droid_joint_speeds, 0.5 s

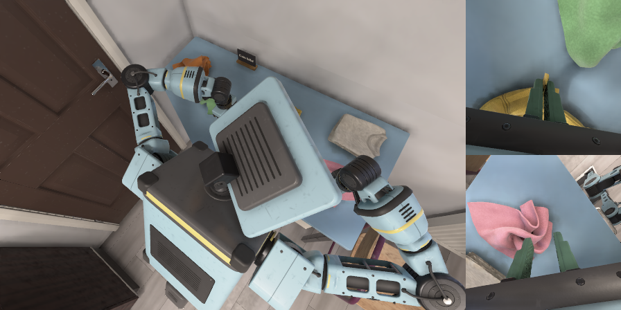R joints 134 66 -76 133 110 -104 10, 364 -275 972, 1 0 -100, -87 50 -1, 31. L joints 147 55 -113 122 99 -82 -26, 440 256 876, 0 4 -100, 100 1 0, 5. Torso joints 324. Base. Camera 66 -163 1746, 25 30 -92, 59 -80 -10

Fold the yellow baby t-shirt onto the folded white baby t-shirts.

[0.00, 0.00, 0.00, 0.00, 0.00, 0.00, 0.00, 0.72, -0.14, 0.25, -0.02, -0.02, -0.07, 0.20, -0.25, 0.95, 0.000, 0.000, 0.000, 0.000]
